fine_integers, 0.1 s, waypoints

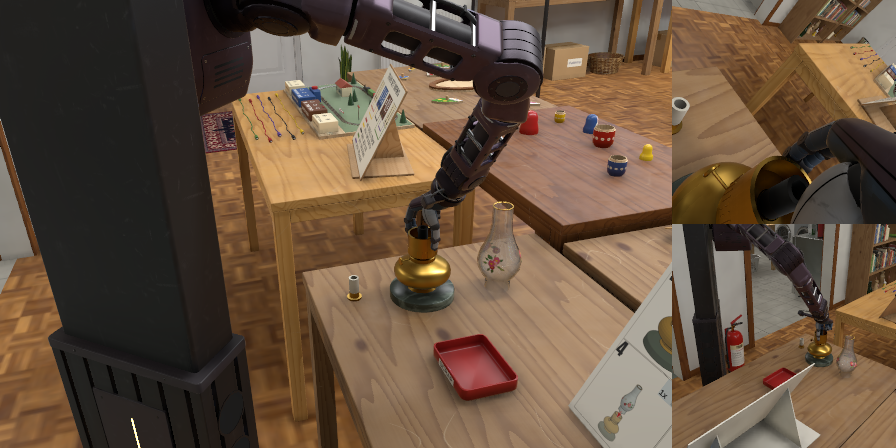R 409 -241 130, 1 0 -100, 56 83 1, 52, tips 13 6 105, 19 71 106, 5 70 105, -8 33 52, -18 33 47. Base. Camera -606 -555 684, 80 40 -44, 42 -90 -5
40912,-24124,13029,9106,30001,65,5167,1278,628,10473,1933,7095,10561,532,7014,10542,-834,3349,5233,-1760,3317,4749,0,0,0

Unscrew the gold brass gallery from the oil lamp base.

40918,-24175,13050,-5055,30976,-13,3660,1334,1855,10375,1890,6334,10547,538,6389,10430,-834,3349,5033,-1760,3318,4549,-2,6,1
